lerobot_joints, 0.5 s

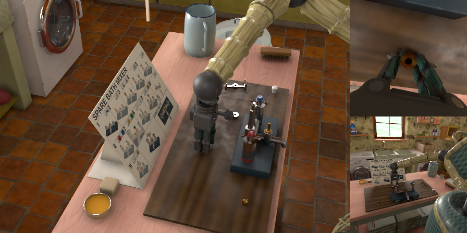R joints 117 26 59 95 -66 -72 -103, 779 -49 900, 0 0 -100, 32 95 0, 36. Torso joints 516. Base. Camera 796 1008 1925, 6 -75 -65, -100 -7 0
{"j1.pos": 117.1, "j2.pos": 26.1, "j3.pos": 59.5, "j4.pos": 94.6, "j5.pos": -66.1, "j6.pos": -71.9, "j7.pos": -103.1, "grip.pos": 33, "t1.pos": 516.3, "forward.pos": 0.0, "left.pos": 0.0, "turn_left.pos": 0.0}

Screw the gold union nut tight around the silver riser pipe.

{"j1.pos": 117.5, "j2.pos": 26.7, "j3.pos": 61.1, "j4.pos": 94.5, "j5.pos": -66.0, "j6.pos": -73.9, "j7.pos": -109.0, "grip.pos": 0, "t1.pos": 515.9, "forward.pos": -0.2, "left.pos": 0.0, "turn_left.pos": 0.0}
